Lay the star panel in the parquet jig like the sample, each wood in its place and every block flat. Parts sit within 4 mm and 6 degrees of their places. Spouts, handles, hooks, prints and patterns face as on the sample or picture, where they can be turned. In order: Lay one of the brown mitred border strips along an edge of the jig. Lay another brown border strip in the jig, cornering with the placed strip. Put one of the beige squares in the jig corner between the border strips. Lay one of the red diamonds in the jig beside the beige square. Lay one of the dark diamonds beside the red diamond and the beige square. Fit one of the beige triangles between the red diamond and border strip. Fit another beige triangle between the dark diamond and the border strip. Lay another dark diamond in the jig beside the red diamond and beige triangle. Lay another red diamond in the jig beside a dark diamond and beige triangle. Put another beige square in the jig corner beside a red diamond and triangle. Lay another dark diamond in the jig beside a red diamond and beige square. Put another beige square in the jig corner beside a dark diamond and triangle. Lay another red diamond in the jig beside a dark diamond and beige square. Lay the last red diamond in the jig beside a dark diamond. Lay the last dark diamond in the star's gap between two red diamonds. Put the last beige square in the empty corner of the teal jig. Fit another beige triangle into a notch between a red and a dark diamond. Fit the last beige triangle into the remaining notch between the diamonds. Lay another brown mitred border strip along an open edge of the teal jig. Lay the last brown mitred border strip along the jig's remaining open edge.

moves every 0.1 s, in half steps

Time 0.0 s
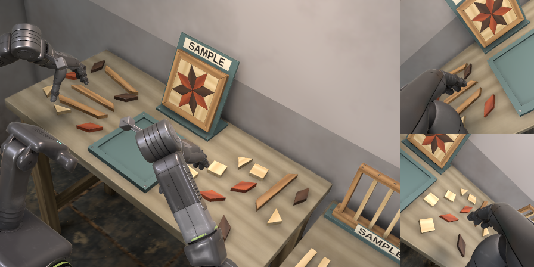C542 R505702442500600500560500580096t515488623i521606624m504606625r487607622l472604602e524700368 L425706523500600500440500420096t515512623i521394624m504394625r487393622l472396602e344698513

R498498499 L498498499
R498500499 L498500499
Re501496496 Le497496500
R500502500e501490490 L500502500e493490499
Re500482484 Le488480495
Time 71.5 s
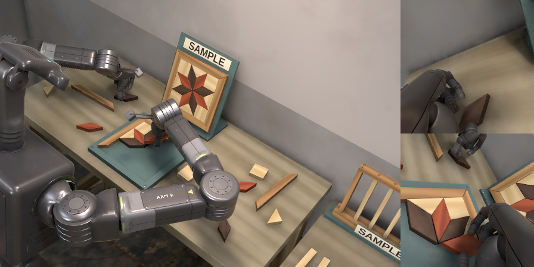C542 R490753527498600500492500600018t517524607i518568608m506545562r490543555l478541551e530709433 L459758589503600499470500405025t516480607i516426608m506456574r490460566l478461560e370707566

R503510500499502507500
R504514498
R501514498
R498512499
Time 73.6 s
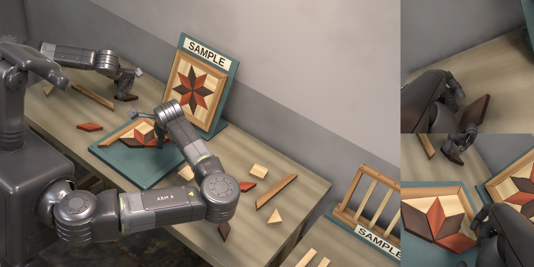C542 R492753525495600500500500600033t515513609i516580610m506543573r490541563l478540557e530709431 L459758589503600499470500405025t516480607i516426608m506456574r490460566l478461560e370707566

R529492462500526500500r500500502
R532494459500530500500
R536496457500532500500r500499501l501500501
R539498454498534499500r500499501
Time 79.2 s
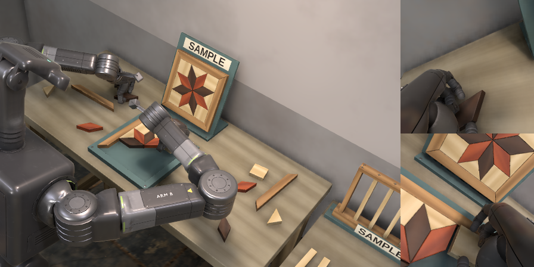C542 R500757524496600503565501576026t516519607i516576608m506545564r490543557l478542552e529711436 L460762588503600499469500405025t516480607i516426608m506456574r490460566l478461560e370709566

R497510503
R499506504
R499502504
hold
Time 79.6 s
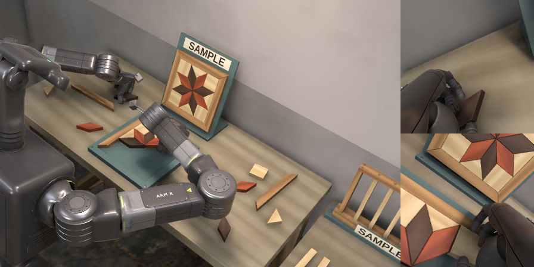C542 R501758525496600503565501576027t516519607i516576608m506545564r490543557l478542552e529712436 L460762588503600499469500405025t516480607i516426608m506456574r490460566l478461560e370710566

hold
R498498499t500508498m500500499r500500499l500500499 Li500501500
Rt500503499i500497499 Lt501494499i501507500
R498496499t500499500i500501500m500500501r500500501l500500501 Lt501491500i501508500
R498494499t499499500m500500501r500500501l500500501 Lt500497499i500503499l501500499
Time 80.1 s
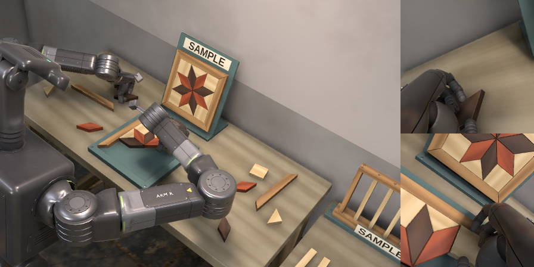C542 R500758525496600503565500576027t516518607i516576607m506545564r490543557l478542552e529712437 L460762588503600499469500405017t517476607i517431608m506456574r490460566l478461560e370710566

R498492499t499498501i500502500 Lt499503500i500501500l501500500
R498486499t499496503i499504503m500499503r500500502l501499502 Lt500500499i501504499m500500499l500500499
R500476497m500499506r500498503 Lt500498499i501504499m500500497r500499498l500499498
R509472495501504498500t500497501m500499507r500499503l501498505 Lt500497499i500504499r500500497l500500497
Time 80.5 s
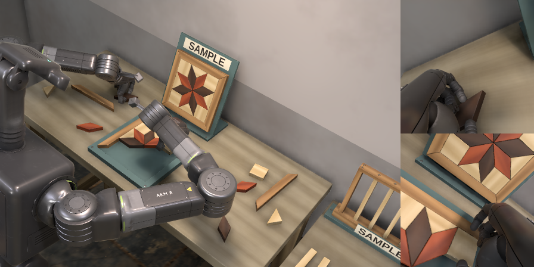C542 R500755525496600503565500576032t515515609i515580610m506544568r490541560l478541554e529711437 L460762588503600499469500405017t517477606i517432608m506456572r490460564l479461558e370709566

R522476492501512498500m500500506r500497504l500499503 Lt500496499i500505499m500500497r500500497l501500497
R539484488500522500500m500500504r500498504l500500503 Li501506498m500500497r500500497l500500498
R553488484500530500500l500500502 L500496500t500495499m500500497l500499498
R564492480500536500500r500500502 L500482500t500494498i501507497m500500497r500499498l500499498
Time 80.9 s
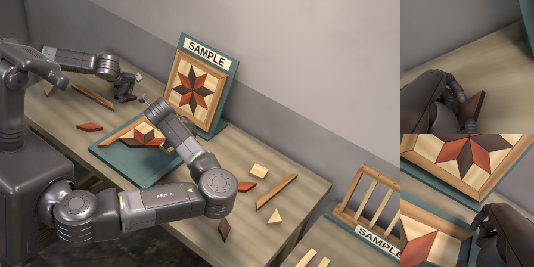C542 R509752523497600504576500565033t515514609i515580610m506544573r490539564l478540558e529709435 L460762588503600499469500405017t517476607i517432608m506456568r490460561l478460555e370709566

R569494480500538500500m500500501 L498458499
R570496478500538500500r500501501l500500501 L506444484501502498500t501492497i502509497m500500497r500499498l500499498
R570496478498538499500r500501501 L514442465501504498500
R569498477498538499500r500501501l501499501 L526458438500510500500m500499497r500499497l500499498
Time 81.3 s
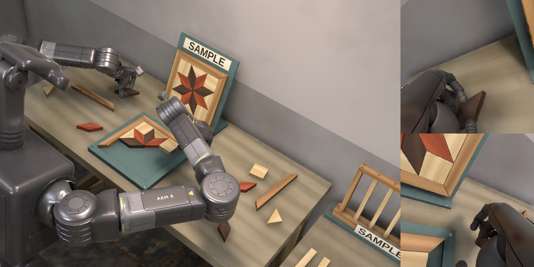C542 R523752519498600504590500544033t515514609i515580610m506544574r490540565l478540559e530709432 L461753584504600499468500405017t517476607i518432608m506456565r490459559l478459553e371706565

R569498480498538499500 L537470419500514500500
R570498478501540498500 L544484404500516503500
R569498480501540498500 L546490398502516501500r499499499l500500499
R569498480500538500500 L546494395500516500500
